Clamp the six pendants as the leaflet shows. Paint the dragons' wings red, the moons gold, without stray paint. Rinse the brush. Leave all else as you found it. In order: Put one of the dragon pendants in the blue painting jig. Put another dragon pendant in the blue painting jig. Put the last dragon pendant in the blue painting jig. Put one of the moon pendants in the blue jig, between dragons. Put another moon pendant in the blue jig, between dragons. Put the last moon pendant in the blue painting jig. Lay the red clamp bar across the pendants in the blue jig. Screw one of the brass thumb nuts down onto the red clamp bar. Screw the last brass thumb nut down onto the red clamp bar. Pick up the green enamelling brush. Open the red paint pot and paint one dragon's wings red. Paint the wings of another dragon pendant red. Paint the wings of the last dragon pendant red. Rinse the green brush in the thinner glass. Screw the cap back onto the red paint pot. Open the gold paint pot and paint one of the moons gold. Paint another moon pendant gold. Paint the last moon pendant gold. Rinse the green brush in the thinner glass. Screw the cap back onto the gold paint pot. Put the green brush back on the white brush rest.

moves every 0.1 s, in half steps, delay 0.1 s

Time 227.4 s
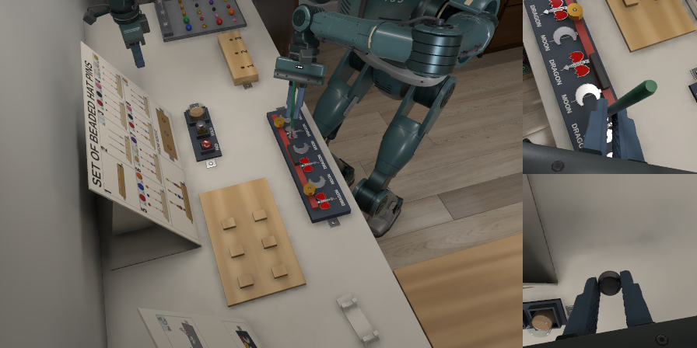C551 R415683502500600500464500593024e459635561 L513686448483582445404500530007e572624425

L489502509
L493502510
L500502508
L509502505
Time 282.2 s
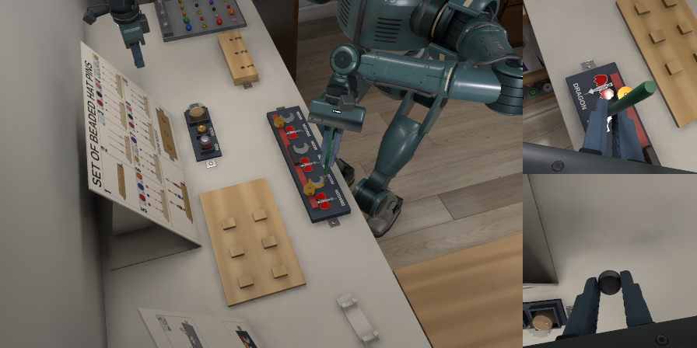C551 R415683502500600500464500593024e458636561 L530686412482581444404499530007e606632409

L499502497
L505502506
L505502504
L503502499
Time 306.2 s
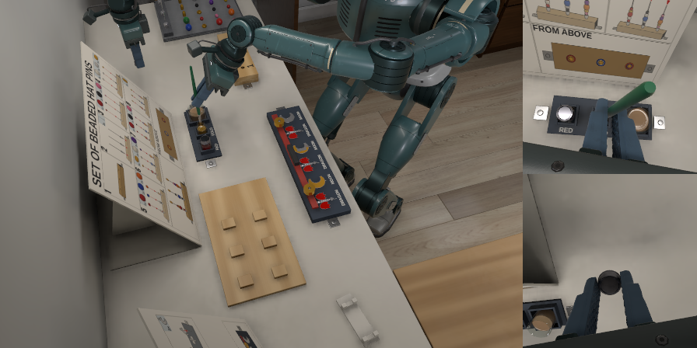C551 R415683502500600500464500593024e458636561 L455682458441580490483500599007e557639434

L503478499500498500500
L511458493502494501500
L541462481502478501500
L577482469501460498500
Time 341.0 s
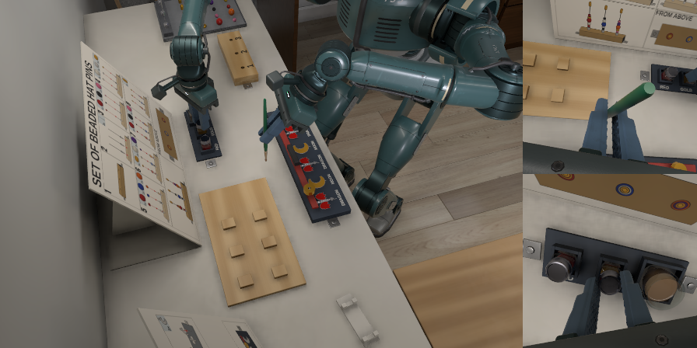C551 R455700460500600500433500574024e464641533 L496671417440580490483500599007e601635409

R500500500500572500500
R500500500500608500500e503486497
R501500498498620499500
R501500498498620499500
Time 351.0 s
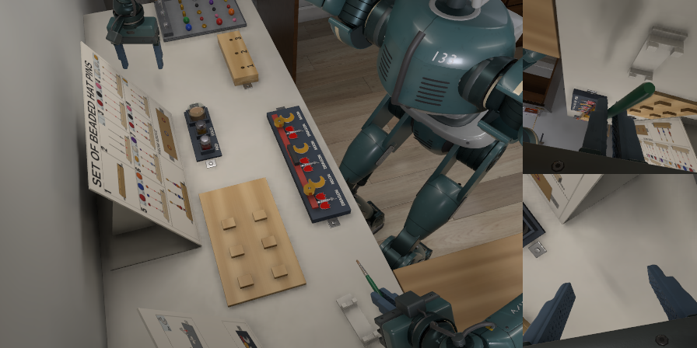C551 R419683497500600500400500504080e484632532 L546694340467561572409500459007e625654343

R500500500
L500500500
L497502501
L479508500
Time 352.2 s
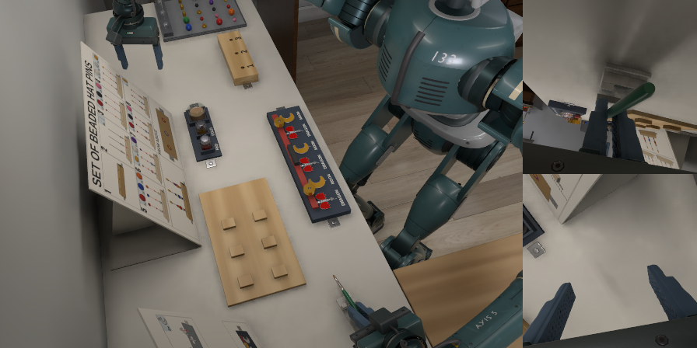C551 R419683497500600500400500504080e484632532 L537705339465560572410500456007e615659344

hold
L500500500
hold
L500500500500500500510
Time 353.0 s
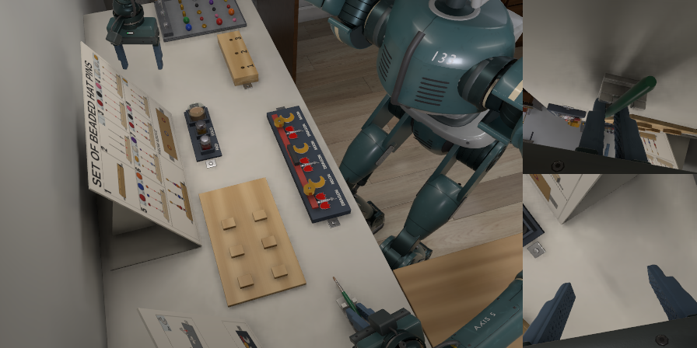C551 R419683497500600500400500504080e484632532 L537706339465560572410500456013e615660344

hold
L500492500
L500452500
L508412502496504499512
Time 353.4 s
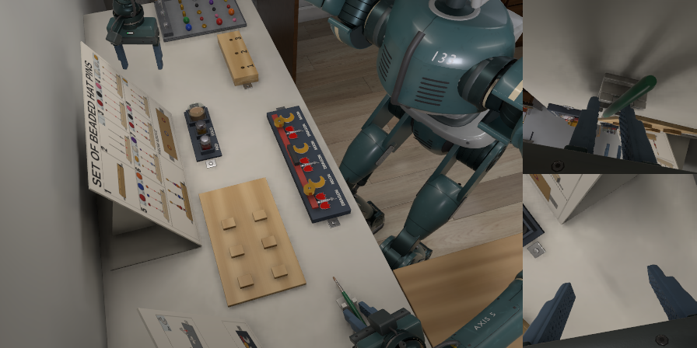C551 R419683497500600500400500504080e484632532 L537706339465560572410500456023e615660344

L537412516479518493500
L569434528461534486524e547436496
L594460536446546485500e563440499
L605478539439554487521e574448504
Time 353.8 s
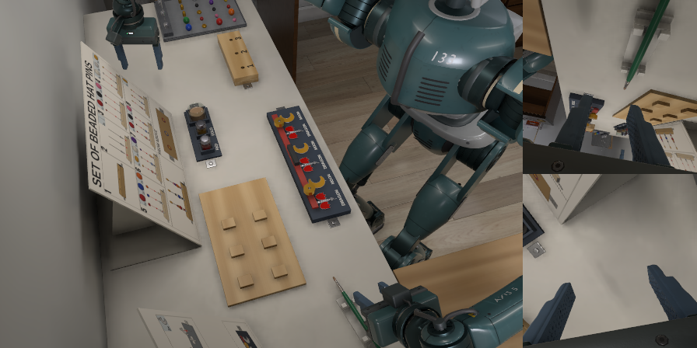C551 R419683497500600500400500504080e484632532 L544690342477572566405499468043e622650343

L610488538435558492500
L608486538434558498521
L604484537433556506500
L594484534438554510500
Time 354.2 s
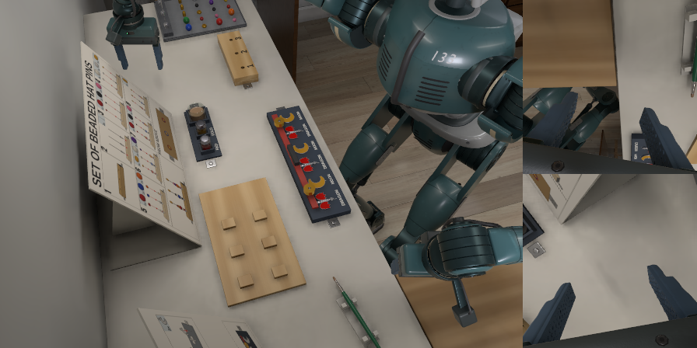C551 R419683497500600500400500504080e484632532 L566686351501596530400499508073e639642345

L559488520460534506500
L521496507487514502500
L502502501
hold
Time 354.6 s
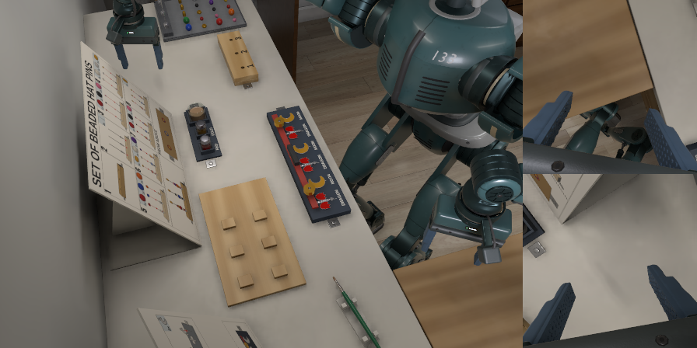C551 R419683497500600500400500504080e484632532 L579683356500600499406500533079e652643348

L500500500500500500500
L500500500
hold
hold
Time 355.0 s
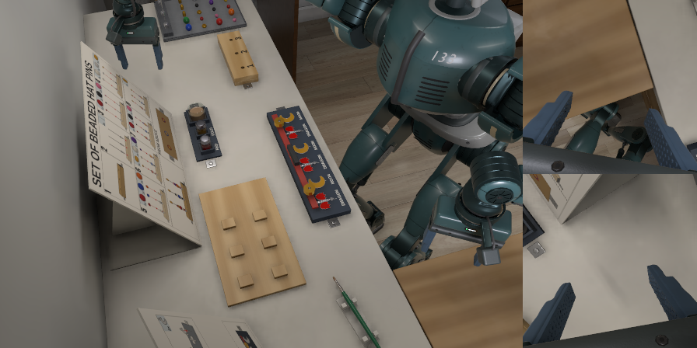C551 R419683497500600500400500504080e484632532 L579683355500600500406500533079e652643348

hold
hold
hold
hold
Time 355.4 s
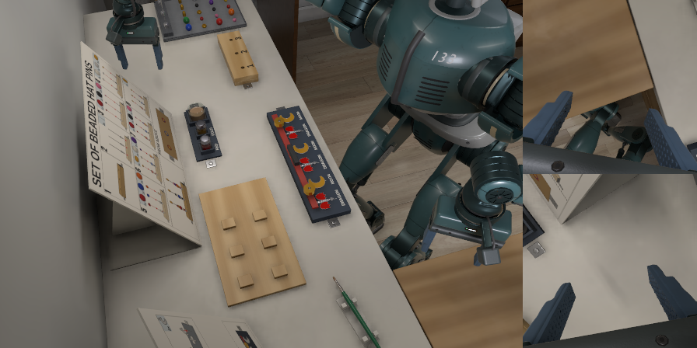C551 R419683497500600500400500504080e484632532 L579683356500600500406500533079e652643348

hold
hold
hold
hold
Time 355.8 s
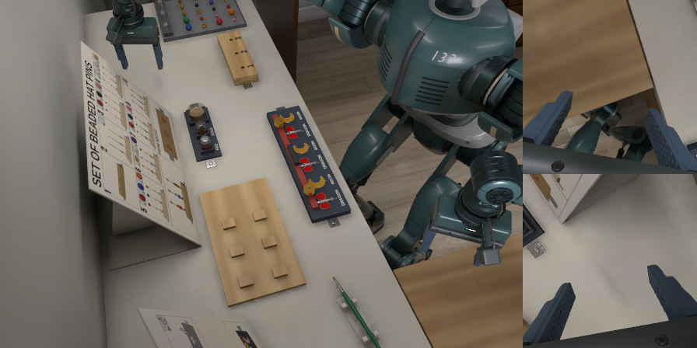C551 R419683497500600500400500504080e484632532 L579683356500600500406500533079e652643348

hold
hold
hold
hold
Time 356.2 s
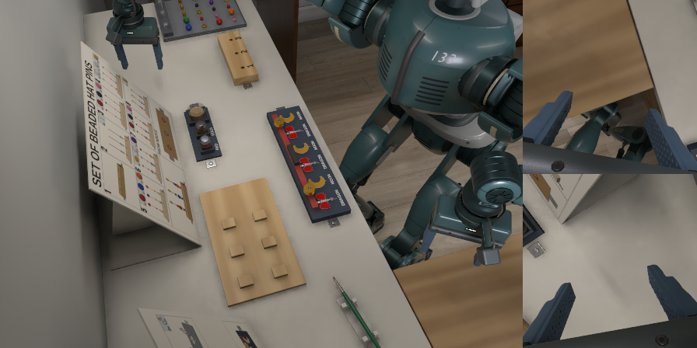C551 R419683497500600500400500504080e484632532 L579683356500600500406500533079e652643348

done
